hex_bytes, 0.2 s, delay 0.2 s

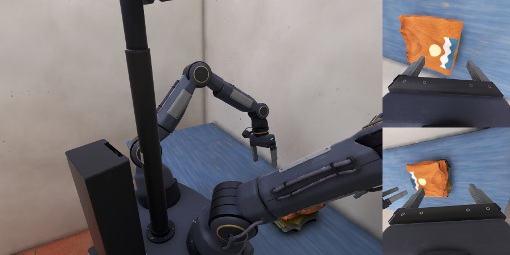R 480 480 597, -13 95 28, 37 31 -88, 110. L 303 555 832, 14 95 -27, -44 31 84, 104. Base. Camera 731, -2 42 91, 100 4 0

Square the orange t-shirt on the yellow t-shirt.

80080080080080080000082D6EE6ED7BC8077FB011800800800
